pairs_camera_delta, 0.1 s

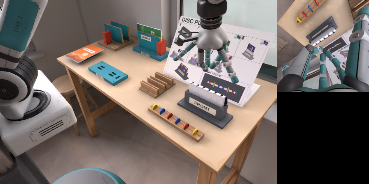R 240 -90 688, 18 73 66, 72 -56 42, 10, tips 0 -13 147, 111 -36 131, 8 10 147, -7 10 147, -113 -37 129. Camera 1395, -10 -78 -61

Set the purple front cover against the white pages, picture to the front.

position x=+0 y=-2 z=-1 rotation rx=-0.2 ry=-0.3 rz=+0.4 grip=+1 thumb thumb_x=+0 thumb_y=-1 thumb_z=+0 index index_x=+2 index_y=-1 index_z=-2 middle middle_x=+0 middle_y=+0 middle_z=+0 ring ring_x=+0 ring_y=+1 ring_z=+0 little little_x=+0 little_y=+0 little_z=+0
